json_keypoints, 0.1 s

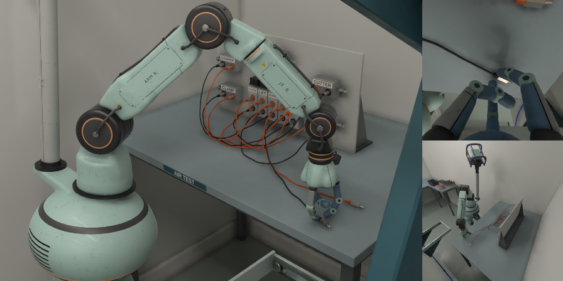R 306 -431 22, -1 -4 -100, -33 -94 4, 26, tips 0 28 103, 15 9 147, -15 9 147. Base. Camera -644 -1115 778, 59 68 -43, 74 -67 -4
{"arm": {"points": [307.3, -426.6, 141.5, 314.0, -409.6, 20.7, 298.8, -453.3, 22.6], "thumb": [0.0, 28.4, 102.5], "index": [14.9, 8.7, 146.7], "middle": [-15.4, 9.0, 147.0]}, "base": [0.0, 0.0, 0.000]}

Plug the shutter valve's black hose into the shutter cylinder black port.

{"arm": {"points": [307.1, -426.4, 135.5, 314.0, -409.7, 14.7, 298.9, -453.2, 16.6], "thumb": [0.0, 28.7, 101.9], "index": [14.9, 8.6, 146.7], "middle": [-15.3, 9.1, 147.1]}, "base": [-0.1, 0.0, 0.000]}
